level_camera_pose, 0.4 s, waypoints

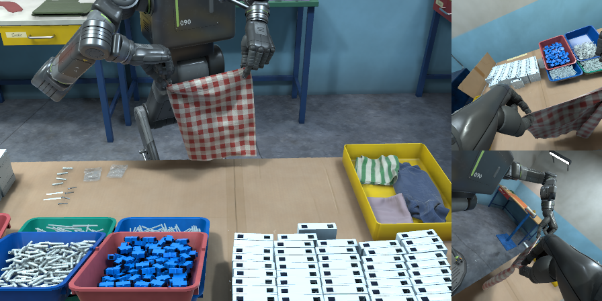R -161 507 1147, 31 94 18, 81 -35 46, 0, tips 15 38 126, 16 53 126, 6 45 63, -10 43 56, -22 42 51. L 45 508 1193, -27 95 -12, -27 5 96, 0, tips 16 -40 123, 16 -54 124, 7 -45 63, -10 -43 56, -22 -42 51. Base. Camera 808, -1 53 85, 100 1 0
R460627537531594518581465546000t500500500i500500500m500500500r500500500l500500500 L511627548473595488473505596000t500500500i500500500m500500500r500500500l500500500 B500500500

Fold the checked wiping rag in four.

R459629536530594517581465546000t502518494i503483493m500499501 L511624549484599496477500597000t500491497i501508497
